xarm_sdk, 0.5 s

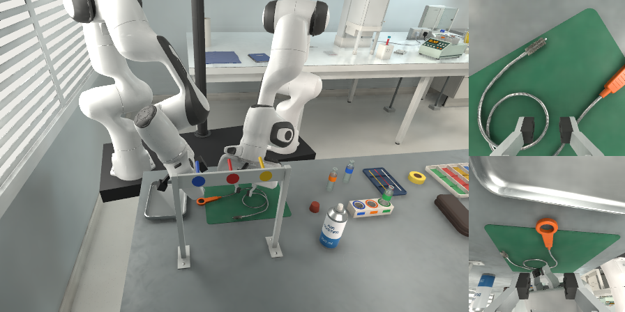R 450 -145 83, 2 45 -89, -100 4 0, 35. L 471 -3 36, 37 -30 -88, -64 -77 0, 26. Camera 1119 -269 663, -77 27 -57, 31 95 3
right.set_servo_cartesian([450.2, -145.3, 83.2, -179.8, 26.9, -92.1])
right.set_gripper_position(370)
left.set_servo_cartesian([471.0, -3.3, 36.5, -179.9, -28.5, -39.8])
left.set_gripper_position(277)

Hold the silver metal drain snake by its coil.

right.set_servo_cartesian([449.9, -145.3, 83.2, -179.8, 26.9, -92.1])
left.set_servo_cartesian([472.7, -4.4, 24.8, -179.9, -28.5, -39.8])
